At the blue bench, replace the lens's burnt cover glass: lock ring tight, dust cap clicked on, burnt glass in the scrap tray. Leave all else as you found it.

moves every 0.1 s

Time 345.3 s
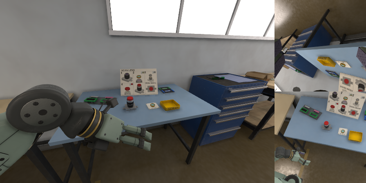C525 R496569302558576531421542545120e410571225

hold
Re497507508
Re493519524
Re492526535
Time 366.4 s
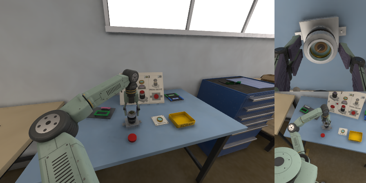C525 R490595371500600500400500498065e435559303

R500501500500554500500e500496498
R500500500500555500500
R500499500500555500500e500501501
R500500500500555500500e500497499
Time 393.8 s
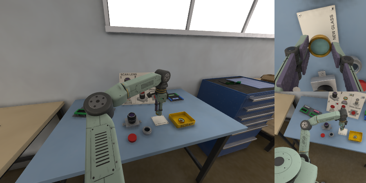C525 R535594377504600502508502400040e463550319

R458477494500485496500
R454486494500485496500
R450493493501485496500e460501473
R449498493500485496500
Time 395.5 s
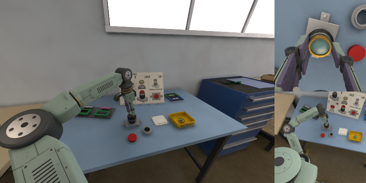C525 R490591370513599507547500411040e431551294

R499504500
R499503500
R499502499
R499502499
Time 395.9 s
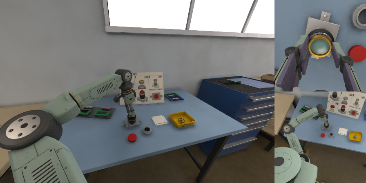C525 R490593370513599507546500411040e431552294

R498501499
R499501500498500503500
R501501500496500507500
R501502501496500509500
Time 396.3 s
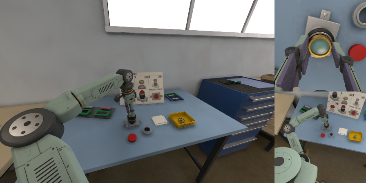C525 R490593370509599504547500411040e433550295

R501501500497500507500
R501501500497500505500
R501501500498500504500
hold
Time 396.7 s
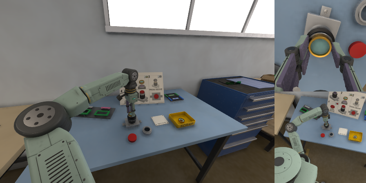C525 R490594371500600500547500411040e437547299

R500500500
hold
hold
R500500500500500500510
R500500500500500500509
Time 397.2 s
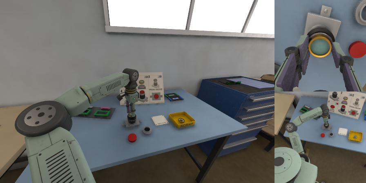C525 R490594371500600500546500411040e437547299

hold
hold
R500497500500500500523e500502502
R500491500
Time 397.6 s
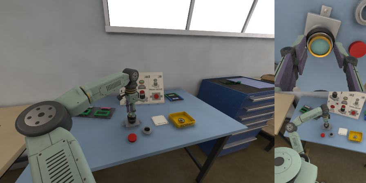C525 R490593371500600500546500411050e437548299

R506486496500501500500
R516484489500504500500
R527489481500507500500
R536495475500511500500
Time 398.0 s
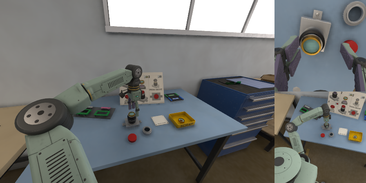C525 R497588366500600500542500409072e439545299

R539504473500514500500
R539514472499515500500
R530526478499514500500
R520538486499514499500e497520511
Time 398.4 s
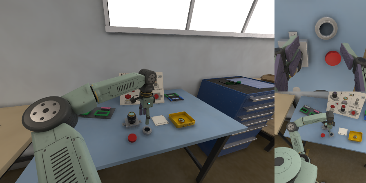C525 R511592356499600500524500403072e441545301

R510539493500512499500e495523510
R504530497500509499500
R501517499500505500500
R500506500500502500500
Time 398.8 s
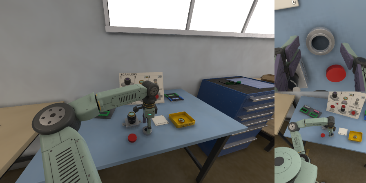C525 R515607353500600500508500400072e439553304

R500501500
hold
hold
R500508500
R500515500
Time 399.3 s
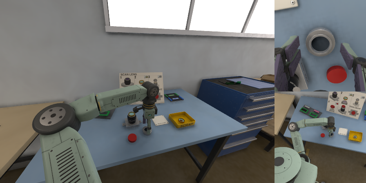C525 R515608353500600500507500400072e439553304

R500517500
R500512500
R500507500
hold
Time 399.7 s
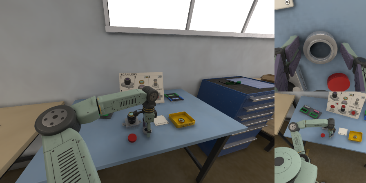C525 R515614353500600500507500400072e439555305

hold
R500500500500500500475
hold
hold
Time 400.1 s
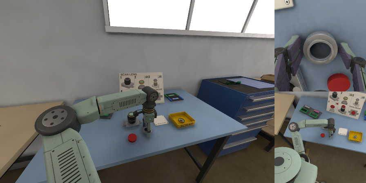C525 R515614353500600500508500400067e438555305

hold
hold
hold
hold
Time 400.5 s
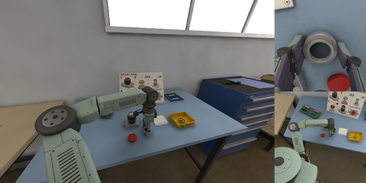C525 R515614353500600500508500400056e438555305

hold
hold
hold
R500490500500499500500
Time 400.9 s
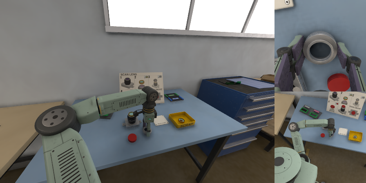C525 R515613353500600500508500400056e438555305

R499478500500497500500
R496463502500491500500
R492454506500487500500
R484453512500485500500e504481491
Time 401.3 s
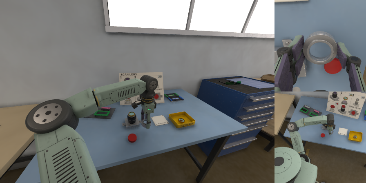C525 R512597355500600500522500402056e440548302

R475461518499484500500
R465475526499484500500
R459490530500485500500
R460501529501489501500
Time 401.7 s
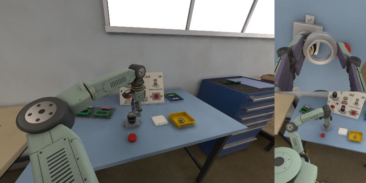C525 R499587364501600499541499409056e440544299

R468506523501494501500
R481509514
R493509505
R499506501
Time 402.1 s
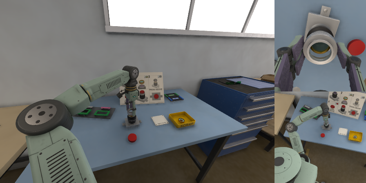C525 R490590371500600500546500411056e438546299

R500502500500500500500
hold
hold
R500503500
R500505500
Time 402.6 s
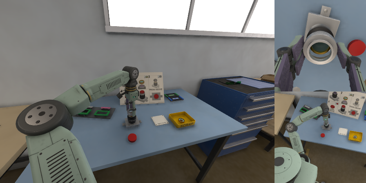C525 R490591371500600500546500411056e438547299

R500506500
R500505500
R500504500
R500504500
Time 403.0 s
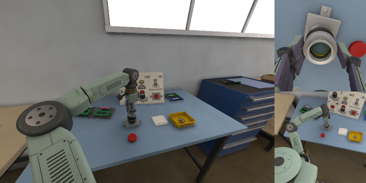C525 R490594371500600500546500411056e437548299

R500504500
R500503500
hold
hold
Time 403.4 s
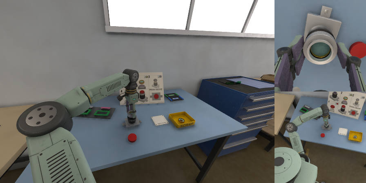C525 R490595371500600500546500411056e437548299

R500501500500511500500
R500501500500523500500
R500501500500537500500
R500501500500547500500e497516507
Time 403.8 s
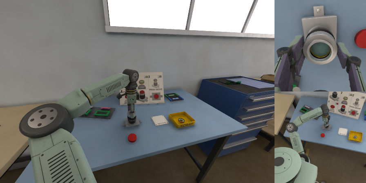C525 R490595371500600500507500400056e437550300

R500501500500552500500
R500501500500552500500
R500501500500552500500
R500501500500553500500
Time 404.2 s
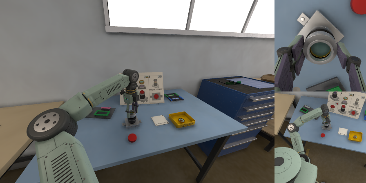C525 R490595371500600500443500418056e436557303

R500501500500553500500e500502501
R500501500500552500500
R500501500500552500500
R500501500500553500500e500497499
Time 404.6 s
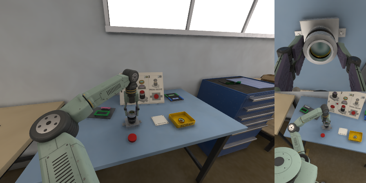C525 R490595371500600500400500492056e435559303

R500501500500552500500
R500501501500552500500
R500501501500552500500e501497499
R501501500500553500500
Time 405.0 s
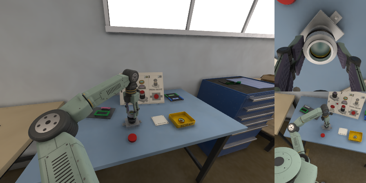C525 R490595371500600500423500564056e436558303

R501501500500553500500
R501501500500553500500e500497499
R501501500500553500500
R501500500500551500500
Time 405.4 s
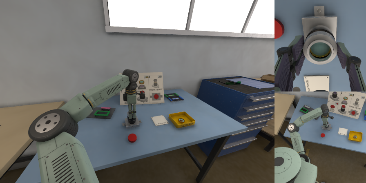C525 R490595371500600500481500598056e436558303

R501500500500552500500e500501500
R501500500500552500500e500496498
R501500500500554500500
R501500500500553500500e499500499
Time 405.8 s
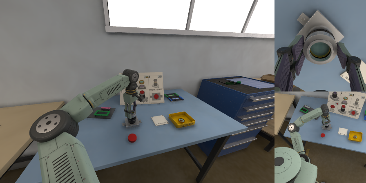C525 R490595371500600500563500578056e436559303

R501500500500552500500e500496498
R501500500500553500500
R501500500500553500500e499501499
R501500499500552500500e500497498
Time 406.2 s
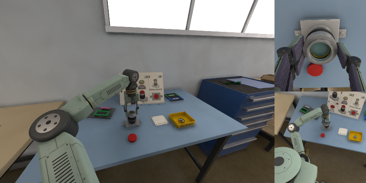C525 R490595371500600500599500511056e436558303

R500500499500553500500
R500500499500549500500
R500500500500530500500
R500500500500512500500
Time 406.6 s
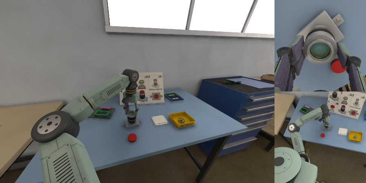C525 R490595371500600500590500456056e435560304

hold
hold
R500500499500500500510
R500500499500497500509
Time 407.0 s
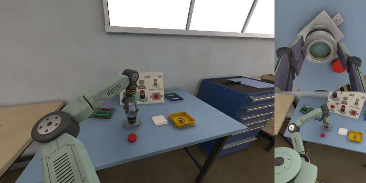C525 R490595371500600500590500456060e435560304

R500500500500478500500
R500500501500457500500
R500500500500447500500
R500500500500444500500e501484493
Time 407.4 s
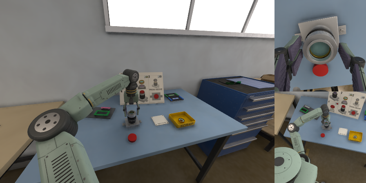C525 R490595371500600500600500506065e436557303

R500500500500444500500
R500500500500445499500
R500500500500445499500
R500499500500445500500
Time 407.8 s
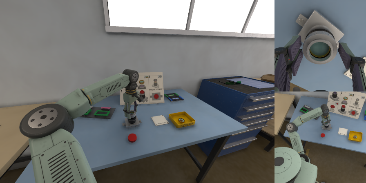C525 R490595371500600500554500584065e437551300

R500500500500445500500e501496499
R500500500500445500500
R500501500500445500500e499503501
R500499500500444500500
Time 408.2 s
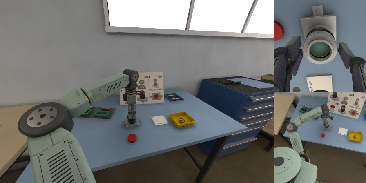C525 R490595371500600500476500597065e437549300

R500500500500444500500e499502500
R500500500500444500500e499503501
R500501500500445500500e500500500
R500500500500445500500e500500500
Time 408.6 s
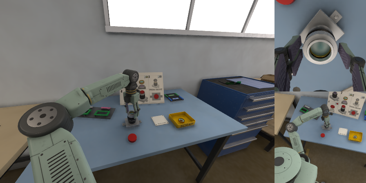C525 R490595371500600500412500548065e437549300

R500499500500444500500
R500500500500445500500e500502501
R500500500500444500500
R500501500500444500500e499502501
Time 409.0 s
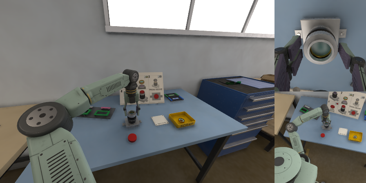C525 R490595371500600500405500467065e437549299

R500499500500444500500e499502501
R500500500500449500485
R500500500500468500500
R500500499500491500500
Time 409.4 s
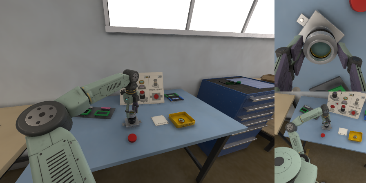C525 R490595371500600500440500420057e437548299

R500500500500521500500
R500500500500544500500
R500500500500555500500
R500500500500556500493
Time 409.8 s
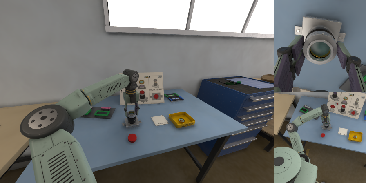C525 R490595371500600500408500461056e436551300

R501500500500556500500
R501500500500556500504
R501500500500556500500
R501500500500556500500e500507503
